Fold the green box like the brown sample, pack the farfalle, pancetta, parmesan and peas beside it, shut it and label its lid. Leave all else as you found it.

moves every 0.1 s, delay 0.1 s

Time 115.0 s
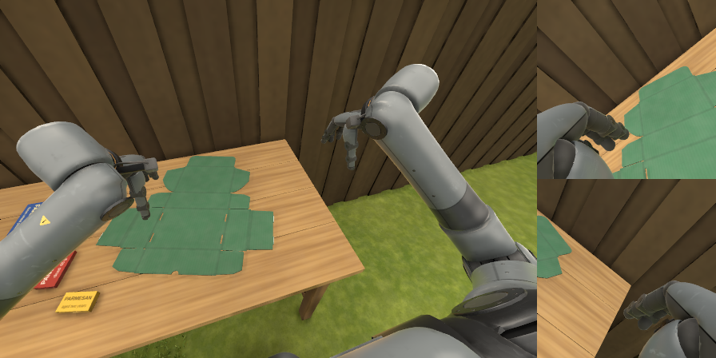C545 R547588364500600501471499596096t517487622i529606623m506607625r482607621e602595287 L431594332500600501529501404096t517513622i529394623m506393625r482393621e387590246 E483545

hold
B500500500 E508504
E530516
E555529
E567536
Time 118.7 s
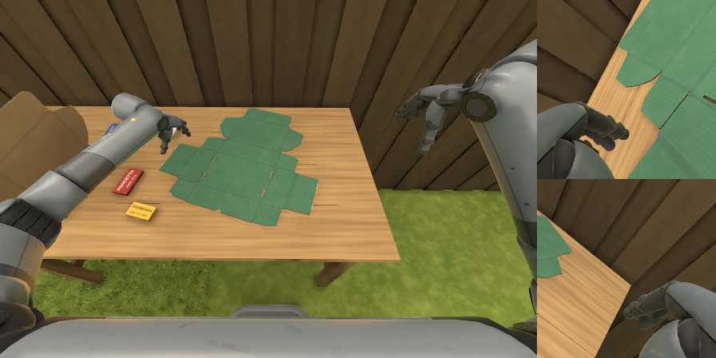C554 R585586347500600500502500600096t517487622i529606623m506607625r482607621e614593257 L416639393479598503455493411096t517513622i529394623m506393625r482393621e397585283 E500554

R493535514496507501500e481520508
R485549518494509501500e474526510
R474560518493510500500e467530512
R461566516493509498500e460531512
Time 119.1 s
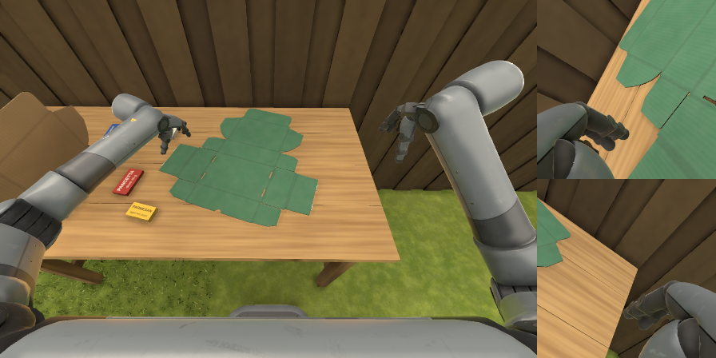C554 R579606353498600492514509599096t517487622i529606623m506607625r482607621e603603261 L416639393479598503455493411096t517513622i529394623m506393625r482393621e397586283 E500554

R448565512494506495500e454530512
R437558507496504492500e451526512
R430548501498501490500e450522510 L500500500
R429535498501498490500e453517507
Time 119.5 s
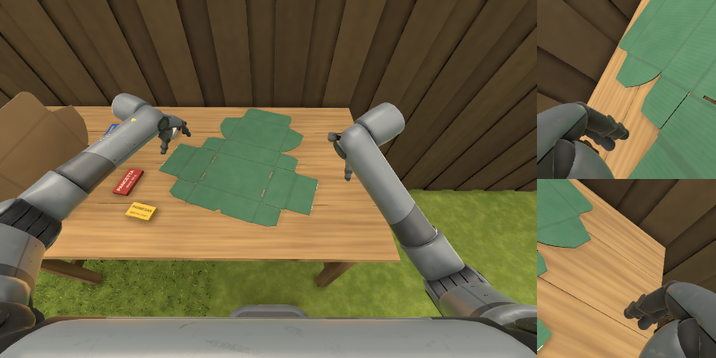C554 R550634356509598484521514597096t517487622i529606623m506607625r482607621e583615266 L416639393479598503455493411096t517513622i529394623m506393625r482393621e397585283 E500554

R435523495503497491500e459512505
R447513494504497493500e468507503
R464506495503498495500e478504502
R483503497
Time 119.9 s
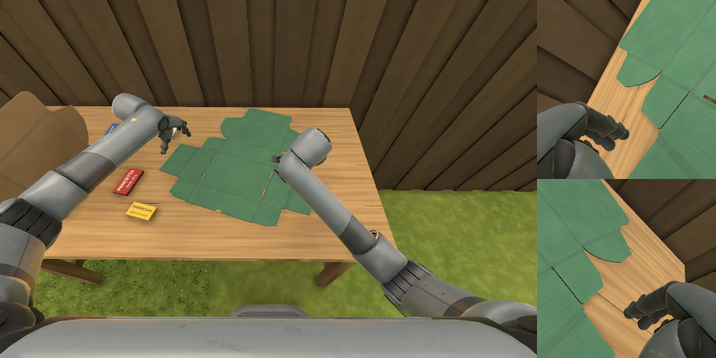C554 R531639355519598489519507598096t517487622i529606623m506607625r482607621e569618268 L416639393479598503455493411096t517513622i529394623m506393625r482393621e397585283 E500554

R495501499500499500500
hold
hold
hold
